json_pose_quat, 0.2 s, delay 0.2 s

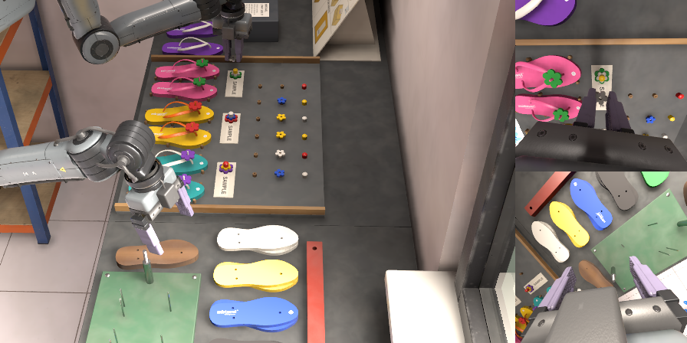R 545 -88 1005, 23 8 -97, 1 -100 -8, 94. L 264 595 893, 0 0 -100, 96 29 0, 20. Base. Camera 1195 -847 2080, -37 62 -69, 87 50 -1
{"right": {"position": [0.545, -0.088, 1.005], "rotation": [0.039, -0.992, 0.000, -0.118], "gripper": 0.094}, "left": {"position": [0.264, 0.595, 0.893], "rotation": [0.001, 0.596, 0.803, -0.001], "gripper": 0.020}, "base": [0.000, 0.000, 0.000]}

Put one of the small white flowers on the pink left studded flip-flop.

{"right": {"position": [0.545, -0.089, 1.005]}, "left": {"position": [0.191, 0.578, 0.891], "rotation": [0.002, 0.632, 0.775, 0.001], "gripper": 0.016}}
